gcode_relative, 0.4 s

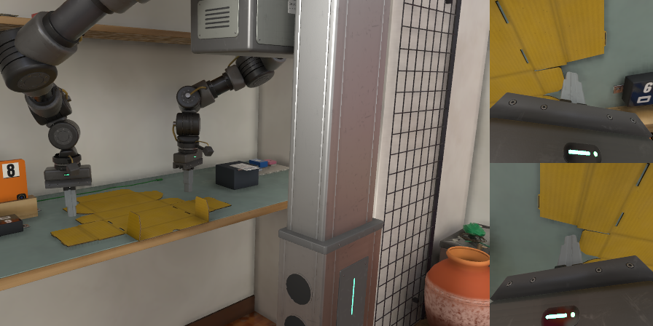R 498 -87 39, 0 1 -100, -40 92 1, 0. L 508 290 39, -1 -2 -100, 45 90 -2, 0. Base. Camera -597 725 415, 70 -68 -21, -69 -72 2

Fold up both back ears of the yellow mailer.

T1 G91 G1 X5.9 Y-0.5 Z-22.7 A-0.3 B0.0 C0.0 S0.0
T2 G91 G1 X6.7 Y0.2 Z-23.4 A0.5 B-0.1 C0.0 S0.0
